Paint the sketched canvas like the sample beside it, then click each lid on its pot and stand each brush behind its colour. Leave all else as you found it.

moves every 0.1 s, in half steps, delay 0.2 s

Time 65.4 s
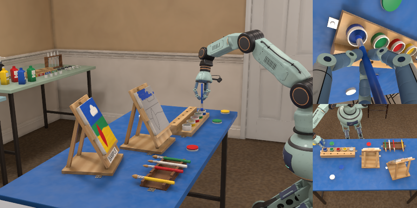C515 R560628751487595470458468415010t500487646i511507645m489506645e614546701

R498504496526500489500i498499499
R498504498518500491500m501500500
R498506498t500501499
R500510498i499499500
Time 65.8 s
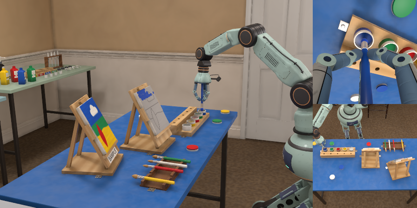C515 R560629751495599490456489411009t500487646i511506645m489506645e612538692

Rt500502499m502499499
R500504500
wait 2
R500504500500500500500t500503499i496498498m504497498
Rt500510495i487493492m513492492
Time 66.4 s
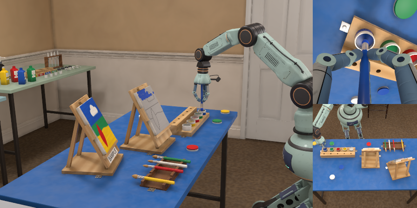C515 R560630751497600493456492411009t500488645i511506645m490506645e612537691

Rt500518490i478488485m522487485
R500500500t500520488i476486482m524485481
R500478500
R498452496502498498500
R489438472508490496500
R476436449514482496500
R468438431520478493500
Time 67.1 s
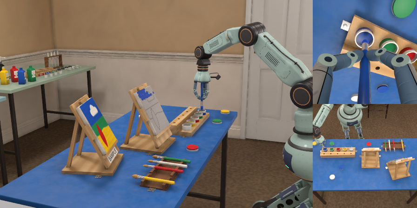C515 R560625751497600493456493410006t500489645i509506644m491506645e612535689

R463442425522474493500
R459446423524472495500
R459450425522472499500
R457452425522472499500
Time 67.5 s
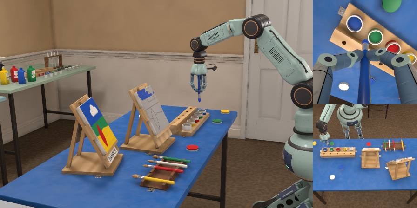C515 R554612737502600507471507405006t500489645i509506644m491506645e613526675

R455456427522470501500
R453458428520470503500
R455460425520470503500
R453464426518470505500
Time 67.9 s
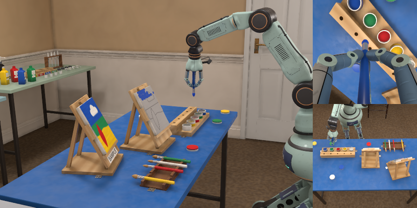C515 R545602722499597524492524403006t500489645i509506644m491506645e616518662

R451464424518470505500
R451466422518470507500
R451470420516470507500
R453472418516468507500
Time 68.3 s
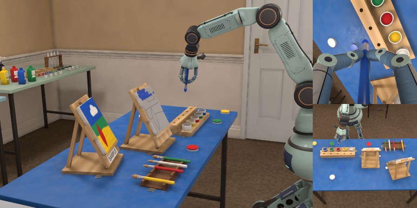C515 R534593706489592537512538408006t500489645i509506644m491506645e620514653

R453474416516468509500
R453476414514468510500
R453478410514468510500
R453480410514468510500t500519488i478486483m523484482
